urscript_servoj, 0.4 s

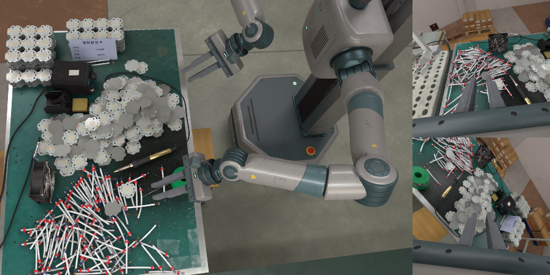R joints 112 -4 -88 97 68 -95 55, 614 170 292, 70 3 -72, 52 -71 47, 22. L joints -35 120 27 99 77 -33 47, 740 521 242, 76 3 -65, 4 -100 0, 24. Torso joints 552. Camera 763 798 1350, -15 -36 -92, -99 12 12
servoj([1.9535, -0.0694, -1.5277, 1.6921, 1.1828, -1.6527, 0.9568]) # right
rq_move(211) # right
servoj([-0.6073, 2.0916, 0.4656, 1.7308, 1.3504, -0.5801, 0.8164]) # left
rq_move(207) # left
set_torso([0.552])

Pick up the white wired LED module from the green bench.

servoj([1.9520, -0.0710, -1.5311, 1.6903, 1.1809, -1.6498, 0.9581]) # right
servoj([-0.6096, 2.0906, 0.4643, 1.7313, 1.3463, -0.5764, 0.8197]) # left
set_torso([0.511])
